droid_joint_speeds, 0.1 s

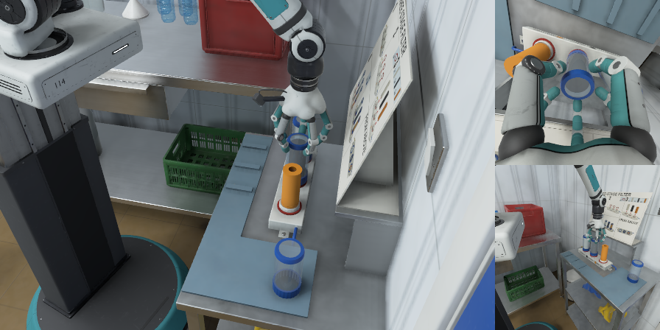R joints -24 47 91 0 41 -45, 597 234 162, 0 0 -100, 36 93 0, 67, tips 0 -41 146, 40 -13 146, 24 34 146, -24 34 146, -39 -13 146. Torso joints 865. Base. Camera 920 -559 807, -39 66 -65, 86 50 -1

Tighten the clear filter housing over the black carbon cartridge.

[0.00, 0.00, -0.01, 0.00, 0.02, -1.93, 0.58, 0.000, 0.000, 0.000, 0.000, 0.000, 0.000, 0.000, 0.000, 0.000, 0.000, 0.000, 0.000, 0.000, 0.000, 0.000, 0.000, 0.000, 0.000, 0.00]
